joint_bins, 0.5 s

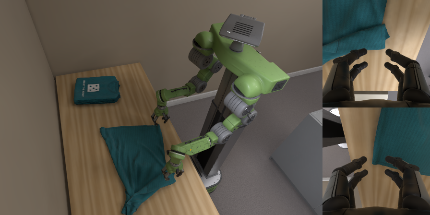R joints -13 -55 78 83 49 -133 63, 348 -135 917, -1 0 -100, 100 0 -1, 42, tips 19 -29 146, 18 29 147, -18 29 146, -18 -30 146. L joints 10 -38 79 63 49 -132 39, 427 253 916, -1 -1 -100, -100 0 1, 42, tips 18 29 147, 18 -29 147, -18 -29 147, -18 29 147. Torso joints 779. Base. Camera 784 706 2100, -31 -60 -74, -92 37 8

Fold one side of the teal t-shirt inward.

130 135 128 120 129 127 127 85 128 128 128 128 128 128 128 128 128 128 128 128 127 136 125 121 127 129 129 87 128 128 128 128 128 128 128 128 128 128 128 128 128 125 128 128
